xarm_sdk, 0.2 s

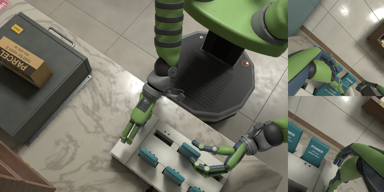R 747 -5 103, 37 0 -93, 93 0 37, 71, tips 15 -2 145, 23 83 144, 6 84 143. L 696 194 148, 41 -89 -20, -91 -39 -11, 42, tips 15 -11 147, 23 -68 144, 5 -69 144. Camera 928 158 1024, -30 -22 -93, -60 80 1
right.set_servo_cartesian([747.2, -4.6, 102.5, 158.2, -0.1, 90.2])
right.set_gripper_position(509)
right.move_thumb(15.1, -2.3, 144.6)
right.move_index(22.9, 83.5, 143.5)
right.move_middle(6.3, 83.6, 143.4)
left.set_servo_cartesian([696.1, 193.9, 147.5, -151.4, -77.0, -94.7])
left.set_gripper_position(304)
left.move_thumb(15.1, -11.3, 146.7)
left.move_index(22.7, -68.2, 144.1)
left.move_middle(5.4, -68.7, 144.0)

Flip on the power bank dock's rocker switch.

right.set_servo_cartesian([747.3, -4.1, 97.7, 158.2, -0.1, 90.2])
right.move_thumb(15.2, -2.3, 143.8)
right.move_index(23.0, 83.9, 143.6)
right.move_middle(6.3, 84.3, 143.6)
left.set_servo_cartesian([686.0, 230.9, 201.8, -151.4, -77.0, -94.8])
left.set_gripper_position(294)
left.move_thumb(15.4, -12.9, 146.7)
left.move_index(22.6, -68.1, 143.9)
left.move_middle(6.3, -68.3, 144.2)
